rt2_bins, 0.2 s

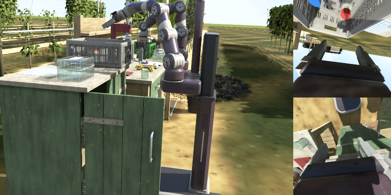R 318 -130 510, 0 0 -100, 0 100 0, 94. L 562 -58 726, 82 10 -56, -13 99 -1, 94. Camera -126 1948 792, 18 -95 -26, -98 -20 4

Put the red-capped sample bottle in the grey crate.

1 128 128 128 128 128 128 0 128 128 128 128 128 128 0
